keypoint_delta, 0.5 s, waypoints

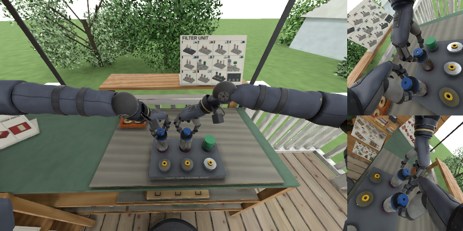R 58 388 334, 0 100 0, -97 0 23, 43, tips 15 18 124, 24 75 125, 7 76 125, -10 40 66, -21 39 59. L -57 390 331, 0 100 0, -65 0 -76, 42, tips 15 -18 125, 24 -75 125, 6 -75 125, -10 -40 65, -22 -40 59. Base. Head 3 42. Camera 1409, 0 67 74, 100 0 0

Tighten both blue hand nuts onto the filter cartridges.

R501501501485499562512499438t500500500m500500500r500500499l500500500 L501499501561501483440501516t500500500i500500500m501500500r500500501l501501501 B500500499
